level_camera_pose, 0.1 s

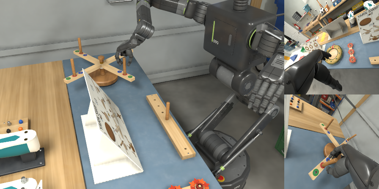R -91 673 1239, -1 100 2, -95 -1 32, 28, tips 15 25 124, 23 68 125, 6 69 125, -10 40 66, -22 39 59. L 361 469 651, 0 100 0, 70 0 71, 96, tips 15 12 123, 21 -106 124, 4 -106 125, -13 -107 122, -28 -104 102. Base. Camera 852, 0 58 82, 100 0 0
R477668560499600502405499532028t500500500i500500500m500500500r500500500l500500500 L590617413500600500570500571096t500500500i500500500m500500500r500500500l500500500 B500500500

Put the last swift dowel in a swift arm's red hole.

R478657559499600502405499532028t500501500
